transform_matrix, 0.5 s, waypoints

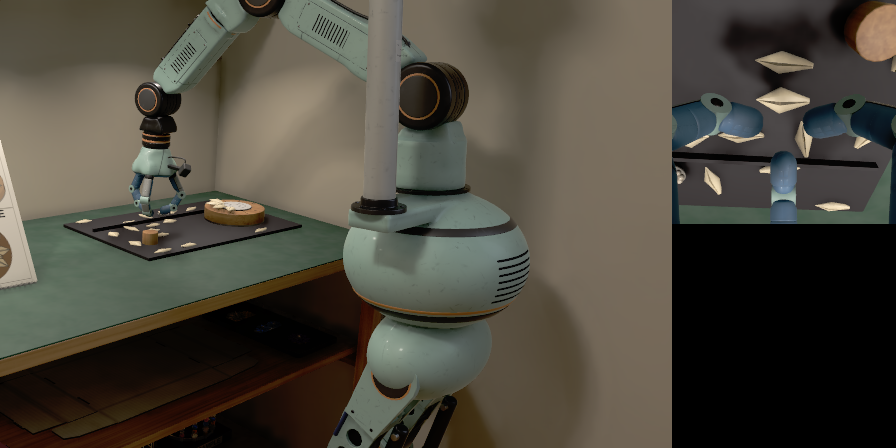R 573 142 51, 1 1 -100, 42 91 2, 29, tips 0 -23 133, 19 11 133, -19 11 133. Base. Camera -804 1252 518, 60 -76 -25, -77 -63 9
matrix: -0.905 0.425 0.013 0.573 0.425 0.905 0.013 0.142 -0.007 0.017 -1.000 0.051; gripper: 0.029; thumb: 0.000 -0.023 0.133; index: 0.019 0.011 0.133; middle: -0.019 0.011 0.133
base: 0.000 0.000 0.000

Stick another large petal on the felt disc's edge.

matrix: -0.905 0.426 0.012 0.572 0.426 0.905 0.015 0.139 -0.004 0.019 -1.000 0.023; gripper: 0.030; thumb: 0.000 -0.024 0.133; index: 0.019 0.011 0.132; middle: -0.019 0.010 0.132
base: -0.001 0.000 0.000
